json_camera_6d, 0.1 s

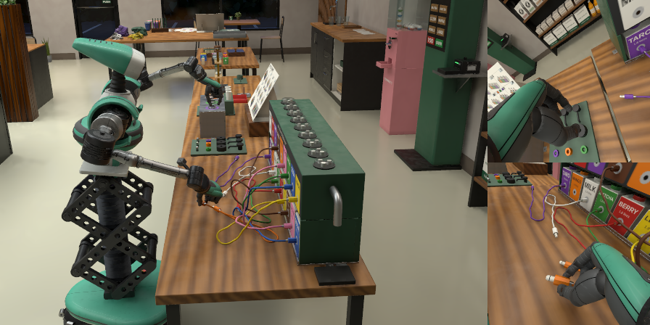R -148 147 1892, -27 71 65, 74 -29 61, 5, tips 17 30 125, 16 56 126, 7 45 63, -10 43 56, -22 42 51. L -144 -294 2483, 2 93 36, -95 13 -28, 13, tips 15 -27 124, 15 -67 126, 7 -44 74, -10 -40 66, -21 -39 59. Base. Camera 875, -2 -93 -36
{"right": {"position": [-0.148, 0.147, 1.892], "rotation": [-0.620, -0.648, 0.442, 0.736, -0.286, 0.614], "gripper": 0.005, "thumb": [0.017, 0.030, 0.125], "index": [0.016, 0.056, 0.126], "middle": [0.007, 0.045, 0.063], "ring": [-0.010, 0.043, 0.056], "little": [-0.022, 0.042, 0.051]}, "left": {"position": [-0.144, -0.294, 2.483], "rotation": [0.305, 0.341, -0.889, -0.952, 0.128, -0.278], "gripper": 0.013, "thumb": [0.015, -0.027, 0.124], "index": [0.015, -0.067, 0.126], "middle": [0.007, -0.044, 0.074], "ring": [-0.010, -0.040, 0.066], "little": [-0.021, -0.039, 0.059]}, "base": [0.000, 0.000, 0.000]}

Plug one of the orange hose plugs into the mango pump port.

{"right": {"position": [-0.193, 0.118, 1.888], "rotation": [-0.620, -0.653, 0.436, 0.734, -0.287, 0.615], "gripper": 0.000, "thumb": [0.017, 0.057, 0.116], "index": [0.020, 0.029, 0.115], "middle": [0.007, 0.044, 0.063], "ring": [-0.010, 0.043, 0.056], "little": [-0.022, 0.042, 0.051]}, "left": {"position": [-0.143, -0.293, 2.483], "rotation": [0.305, 0.341, -0.889, -0.952, 0.127, -0.278], "gripper": 0.013, "thumb": [0.015, -0.027, 0.124], "index": [0.015, -0.067, 0.125], "middle": [0.007, -0.044, 0.074], "ring": [-0.010, -0.040, 0.065], "little": [-0.021, -0.039, 0.059]}, "base": [0.000, 0.000, 0.000]}
